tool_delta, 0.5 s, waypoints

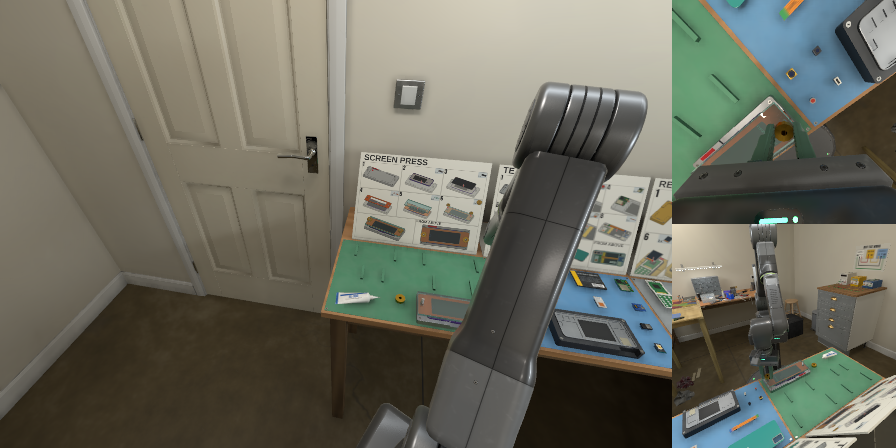R 425 667 485, 0 100 0, 68 0 -73, 25. Base. Camera 726, 0 63 78, 100 0 0

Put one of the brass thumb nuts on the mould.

R500500508500500511475 B500500500
